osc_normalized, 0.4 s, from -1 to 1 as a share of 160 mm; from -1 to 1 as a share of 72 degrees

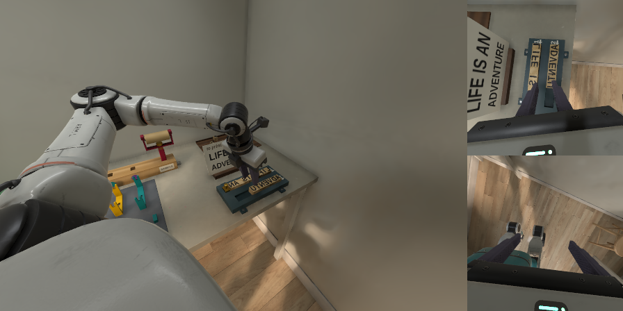R 273 -182 226, 0 0 -100, 0 -100 0, 128. L 466 315 80, 35 4 -93, 0 -100 -4, 36. Base. Head 45 34. Camera 132 63 452, 58 59 -56, 71 -70 0

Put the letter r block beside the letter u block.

[0.000, 0.000, 0.000, 0.000, 0.000, 0.000, -1.00, 0.038, 0.225, 0.189, -0.036, 0.096, 0.425, 0.39, 0.000, 0.000, 0.000, 0.000, 0.000]
